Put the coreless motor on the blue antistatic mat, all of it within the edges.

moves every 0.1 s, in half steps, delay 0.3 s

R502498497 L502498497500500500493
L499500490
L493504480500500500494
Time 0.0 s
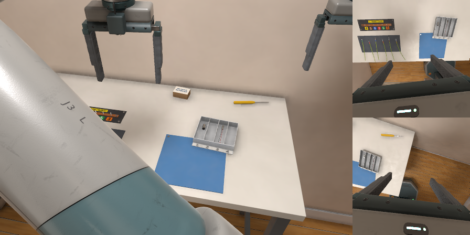C541 R604588405500600500600500493128e667534349 L472583386500600500600500492128e444509305

L483512461
L469520440500502500493
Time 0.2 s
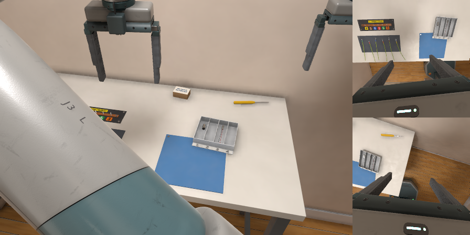C541 R604588405500600500600500492128e667533349 L472583386500600500600500492121e444509305

L457528417
L447538397500504500493
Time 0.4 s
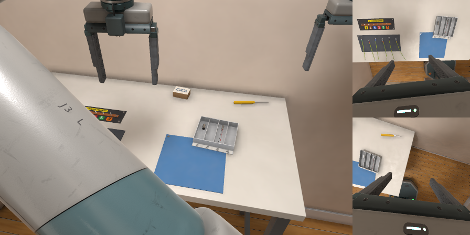C541 R604588405500600500600500492128e667533349 L471584385500600500600500492115e444510305

L443546384
L443554377500504500493
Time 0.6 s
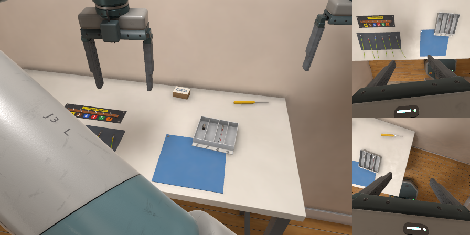C541 R604588405500600500600500493128e667533349 L468586380500600500600500492108e441511301

L451554386499504502500
L461550401
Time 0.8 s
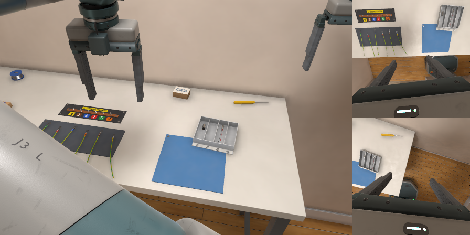C541 R604588405500600500600500493128e667533349 L464589372500600500600500491101e435515294

L470544417497504501500e448612446
L475540426497504501494e454620456
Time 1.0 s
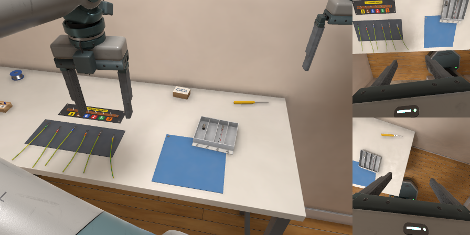C541 R604588405500600500600500493128e667534349 L459593363500600501600500490094e428522285

L480540434e465600460
L484542438e481554453
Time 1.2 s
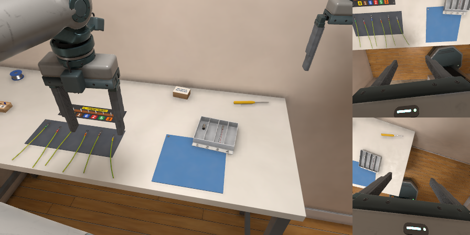C541 R604588405500600500600500493128e667534349 L456597355500600501599500489094e422531278

L487542440499504502500e499496444
R504498497 L490544440499504502493e509458434
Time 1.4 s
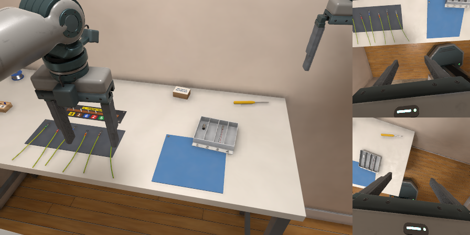C541 R604588405500600500600500492128e667534349 L454601350501600501599499488088e418541274

L500558438499506502500e512456441
L515580440497506501493
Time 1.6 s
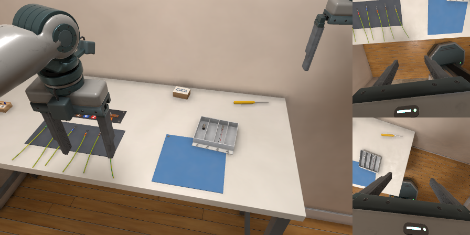C541 R604588405500600500600500493128e667534349 L452604346501600501599499488088e416548270

L544592465498508499500
L573592497500508500494
